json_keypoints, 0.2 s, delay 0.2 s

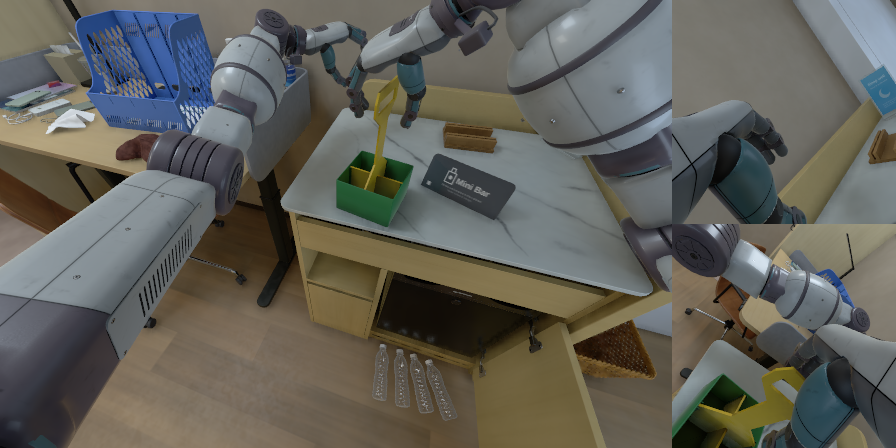R 710 -60 1124, 25 -6 -97, 41 91 5, 72, tips 21 11 153, 30 104 155, 6 103 154. L 1076 -6 1088, 32 -56 -76, -38 66 -65, 72, tips 21 -12 153, 30 -104 154, 6 -104 155. Base. Head 3 49. Camera 227 4 1346, 66 3 -75, 5 -100 0
{"right": {"points": [679.8, -53.6, 1239.8, 691.8, -102.2, 1121.5, 728.9, -18.7, 1126.4], "thumb": [21.1, 11.4, 153.4], "index": [29.8, 103.6, 154.7], "middle": [5.7, 103.1, 154.5]}, "left": {"points": [1037.2, 61.2, 1179.1, 1058.3, 24.2, 1057.8, 1093.3, -36.4, 1117.2], "thumb": [21.2, -11.7, 153.5], "index": [30.1, -103.9, 154.5], "middle": [5.7, -104.0, 154.6]}, "base": [0.0, 0.0, 0.000], "head": [0.052, 0.849]}

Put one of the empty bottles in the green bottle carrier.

{"right": {"points": [676.3, -53.3, 1251.3, 688.1, -102.3, 1133.0, 725.6, -18.0, 1137.9], "thumb": [21.3, 11.0, 153.3], "index": [29.8, 104.5, 154.7], "middle": [5.6, 103.8, 154.5]}, "left": {"points": [1025.2, 69.6, 1174.7, 1044.2, 35.2, 1052.3, 1082.1, -25.9, 1110.1], "thumb": [21.4, -11.9, 153.2], "index": [29.6, -103.8, 154.5], "middle": [5.6, -104.0, 154.7]}, "base": [0.1, 0.1, 0.000]}
